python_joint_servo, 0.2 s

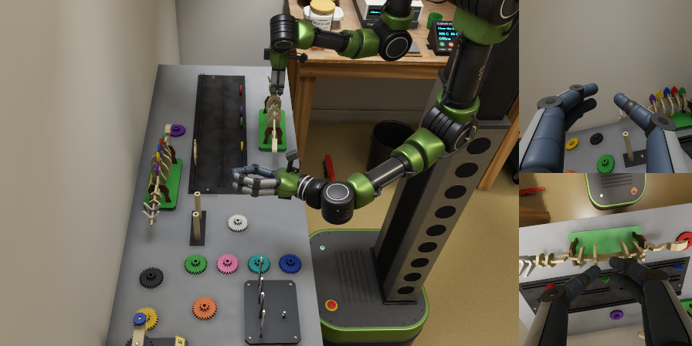R joints -13 -7 114 -37 -112 -87, 400 -197 1028, 1 8 -100, 4 100 8, 11, tips 0 -15 146, 12 14 147, -12 13 147. L joints 31 -17 100 85 -71 -25, 526 280 1127, 99 -5 12, -1 -94 -34, 22, tips 0 20 145, 12 -19 147, -12 -19 147. Torso joints 830. Base. Camera 546 1059 1945, -6 -69 -72, -100 4 5
right.servo_j([-0.234, -0.127, 1.987, -0.649, -1.959, -1.516])
right.gripper.move(0.011)
right.move_thumb(0.000, -0.015, 0.146)
right.move_index(0.012, 0.014, 0.147)
right.move_middle(-0.012, 0.013, 0.147)
left.servo_j([0.550, -0.296, 1.749, 1.478, -1.246, -0.430])
left.gripper.move(0.022)
left.move_thumb(0.000, 0.020, 0.145)
left.move_index(0.012, -0.019, 0.147)
left.move_middle(-0.012, -0.019, 0.147)
torso.move(0.830)
base.move(0.000, 0.000, 0.000)

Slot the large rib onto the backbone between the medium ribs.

right.servo_j([-0.257, -0.089, 1.982, -0.655, -1.925, -1.605])
right.gripper.move(0.032)
right.move_thumb(0.000, -0.025, 0.146)
right.move_index(0.012, 0.024, 0.147)
right.move_middle(-0.012, 0.024, 0.147)
left.servo_j([0.550, -0.295, 1.748, 1.478, -1.246, -0.430])
